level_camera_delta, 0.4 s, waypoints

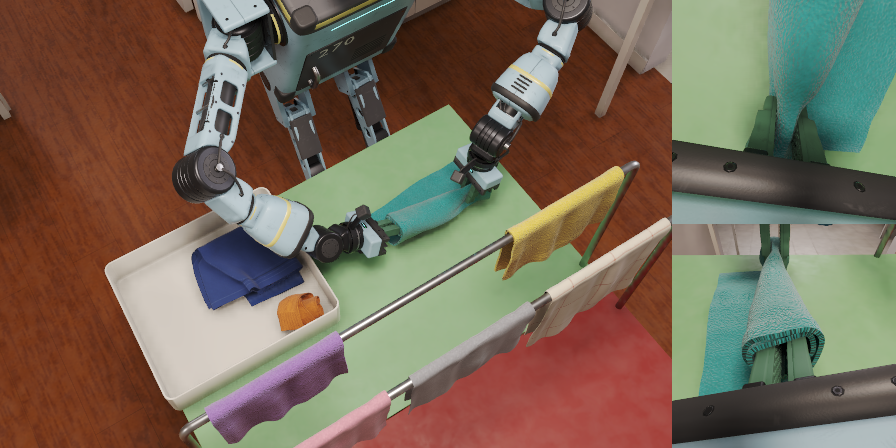R 82 1518 840, 85 35 40, 50 -25 -83, 7. L 240 1546 934, -15 98 -10, -51 1 86, 15. Base. Camera 2372, -4 87 49, 100 4 0

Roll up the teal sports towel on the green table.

R497500499500500500501 L504500503501500499495 B500500500
